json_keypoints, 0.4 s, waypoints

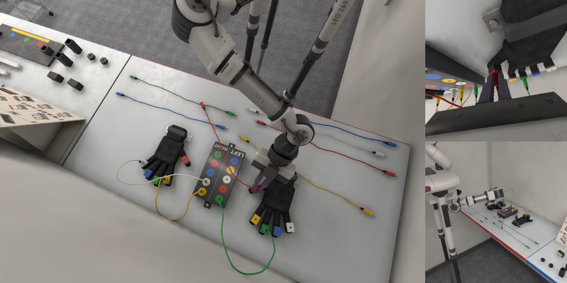R 791 184 905, 68 -3 -73, 3 100 -1, 11. Base. Camera 873 119 1534, -21 -21 -95, -50 86 -7
{"arm": {"points": [708.9, 187.6, 992.3, 790.5, 168.5, 905.0, 791.5, 199.2, 904.6]}, "base": [0.0, 0.0, 0.000]}

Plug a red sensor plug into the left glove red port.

{"arm": {"points": [708.1, 186.9, 991.1, 788.5, 161.9, 903.1, 790.0, 203.9, 902.5]}, "base": [0.3, -0.4, 0.000]}
